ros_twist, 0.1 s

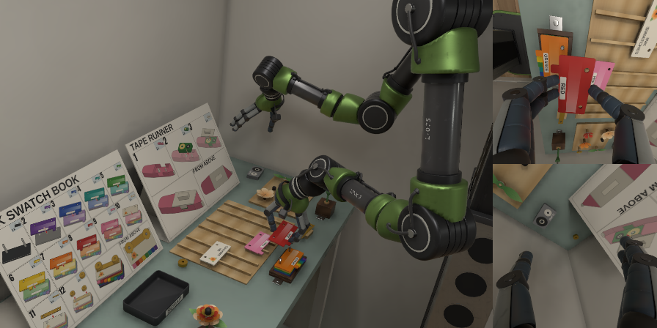R 616 -268 1032, 43 -4 -90, 53 82 22, 126, tips 0 -75 146, 12 74 147, -12 74 147. L 342 73 917, 10 -7 -99, 99 1 10, 41, tips 0 28 145, 12 -30 147, -12 -30 147. Base. Camera -7 1119 1675, 37 -81 -46, -88 -46 9

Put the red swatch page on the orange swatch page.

right_twist: {linear: {x: 0.000, y: 0.000, z: 0.000}, angular: {x: 0.00, y: 0.00, z: 0.00}}
right_gripper: {position: 0.126}
right_thumb: {thumb_x: 0.000, thumb_y: 0.000, thumb_z: 0.000}
right_index: {index_x: 0.000, index_y: 0.000, index_z: 0.000}
right_middle: {middle_x: 0.000, middle_y: 0.000, middle_z: 0.000}
left_twist: {linear: {x: -0.068, y: 0.038, z: -0.076}, angular: {x: 0.20, y: 0.17, z: 0.04}}
left_gripper: {position: 0.027}
left_thumb: {thumb_x: 0.000, thumb_y: 0.000, thumb_z: 0.000}
left_index: {index_x: 0.000, index_y: 0.000, index_z: 0.000}
left_middle: {middle_x: 0.000, middle_y: 0.000, middle_z: 0.000}
cmd_vel: {linear: {x: 0.000, y: 0.000}, angular: {z: 0.00}}
